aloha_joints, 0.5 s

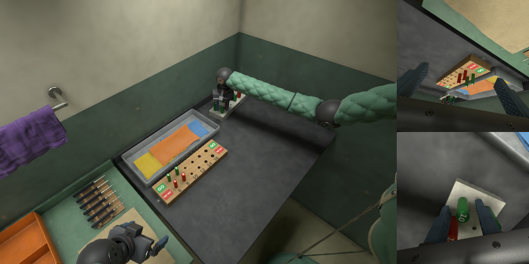R joints 32 18 -21 70 27 -95 58, 870 -303 65, 0 0 -100, 71 71 0, 41. L joints 50 80 -86 117 92 -32 -42, 568 395 186, 23 -53 -82, 92 40 0, 110. Torso joints 938. Base. Camera 291 411 854, 51 -45 -73, -70 -71 -4
[0.873, 1.404, -1.503, 2.044, 1.603, -0.556, -0.738, 1.00, 0.552, 0.322, -0.374, 1.226, 0.465, -1.656, 1.010, 0.37, 0.938, 0.000, 0.000, 0.000]

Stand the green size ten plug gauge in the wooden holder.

[0.873, 1.404, -1.503, 2.044, 1.603, -0.556, -0.739, 1.00, 0.553, 0.321, -0.375, 1.224, 0.464, -1.658, 1.010, 0.26, 0.938, 0.000, 0.000, 0.000]
